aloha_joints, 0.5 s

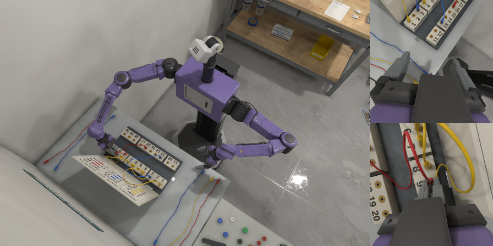R joints 86 45 77 60 -29 -80 -61, 621 -264 908, 4 52 -85, 100 -4 2, 12. L joints 137 93 55 138 -52 -73 3, 399 206 1082, 31 -55 -78, -88 -48 -1, 94. Torso joints 774. Base. Camera 829 405 2477, -36 -25 -90, -59 81 1
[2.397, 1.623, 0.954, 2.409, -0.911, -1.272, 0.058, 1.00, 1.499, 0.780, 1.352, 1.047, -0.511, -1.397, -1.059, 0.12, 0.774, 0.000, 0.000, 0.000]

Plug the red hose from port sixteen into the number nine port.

[2.399, 1.624, 0.957, 2.411, -0.908, -1.276, 0.061, 1.00, 1.506, 0.781, 1.348, 1.046, -0.486, -1.422, -1.054, 0.00, 0.773, 0.000, 0.000, 0.000]
